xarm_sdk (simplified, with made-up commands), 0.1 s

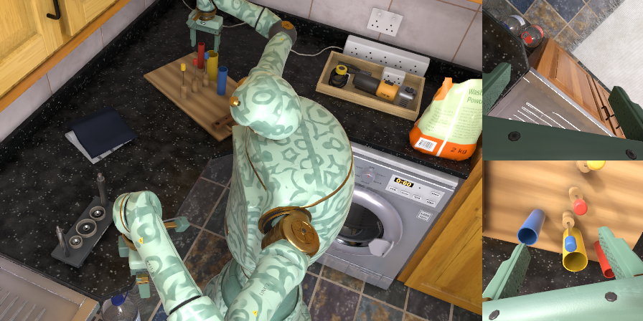R 154 -678 221, -1 1 -100, 89 -46 -1, 77. L 377 239 296, 0 0 -100, 0 100 0, 110. Base. Camera 328 776 1256, -16 -65 -75, -99 14 9
right.set_servo_cartesian([153.9, -678.5, 221.3, -179.3, -0.4, 62.5])
right.set_gripper_position(595)
left.set_servo_cartesian([377.0, 238.7, 295.7, -179.9, 0.0, -179.9])
left.set_gripper_position(850)
base.move(0.0, 0.0, 0.0)

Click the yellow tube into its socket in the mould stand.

right.set_servo_cartesian([130.5, -717.1, 205.9, -179.7, 0.2, 53.5])
left.set_servo_cartesian([377.1, 238.7, 295.6, -180.0, 0.0, -179.9])
